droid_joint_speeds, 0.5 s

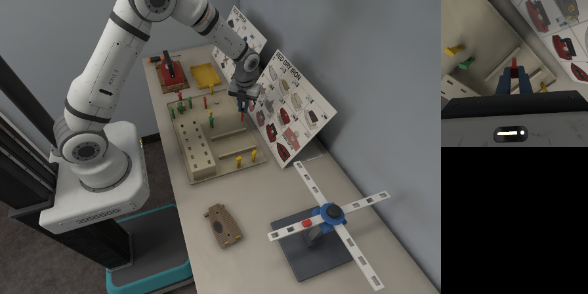R joints -15 39 100 1 41 -37, 591 142 151, -1 1 -100, 78 -63 -1, 13. Torso joints 569. Base. Camera 306 -519 811, 16 60 -78, 95 -31 -4

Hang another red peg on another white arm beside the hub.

[0.45, -0.24, 0.00, 0.00, 0.24, -0.74, 1.00, 0.000, 0.000, 0.000, 0.000]
